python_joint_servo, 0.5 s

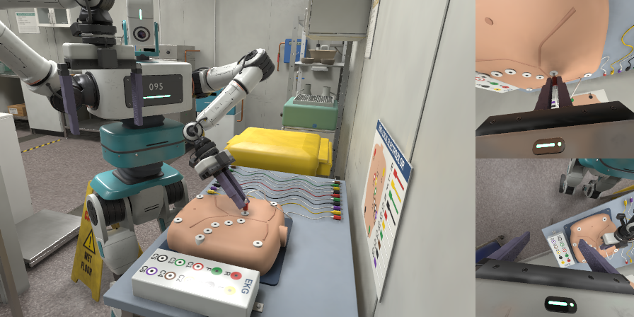R joints -22 136 48 107 135 -90 46, 370 -239 372, 0 0 -100, 0 100 0, 128. L joints 109 6 -130 120 52 -80 140, 476 86 110, 68 19 -71, -27 96 0, 14. Torso joints 378. Base. Camera 1048 -482 538, -68 65 -34, 68 73 3
right.servo_j([-0.386, 2.379, 0.830, 1.875, 2.353, -1.578, 0.800])
right.gripper.move(0.128)
left.servo_j([1.902, 0.103, -2.261, 2.088, 0.916, -1.389, 2.443])
left.gripper.move(0.014)
torso.move(0.378)
base.move(0.000, 0.000, 0.000)

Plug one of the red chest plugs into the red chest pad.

right.servo_j([-0.387, 2.383, 0.832, 1.868, 2.355, -1.581, 0.797])
left.servo_j([1.813, 0.146, -2.224, 2.068, 0.865, -1.430, 2.398])
left.gripper.move(0.000)
torso.move(0.377)
